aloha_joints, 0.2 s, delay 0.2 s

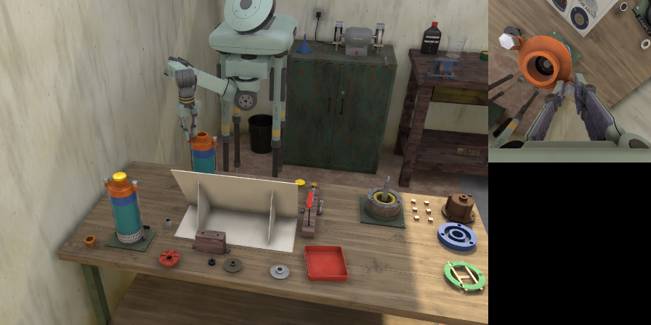R joints 79 113 -71 105 -62 101 -9, 632 -156 288, 0 0 -100, 65 -76 0, 17. Torso joints 618. Base. Camera 2137 406 1142, -83 -18 -53, -21 98 0
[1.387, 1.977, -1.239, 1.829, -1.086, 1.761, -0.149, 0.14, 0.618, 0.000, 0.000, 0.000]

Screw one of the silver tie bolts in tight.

[1.391, 1.983, -1.246, 1.823, -1.082, 1.756, 0.681, 0.06, 0.618, 0.000, 0.000, 0.000]
